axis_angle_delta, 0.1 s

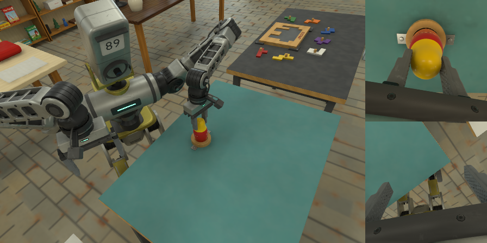R 377 -143 257, 0 0 -100, 0 -100 0, 110. L 263 232 99, 0 0 -100, 25 -97 0, 42. Base. Camera 830 -73 730, -67 28 -69, 46 88 -10

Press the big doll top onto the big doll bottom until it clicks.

right position: 0.0 0.0 0.0
left position: 0.0 0.0 -0.3; rotation: -0.31 0.34 -0.89 0.1; gripper: 3.2
base: 0.0 0.0 0.0
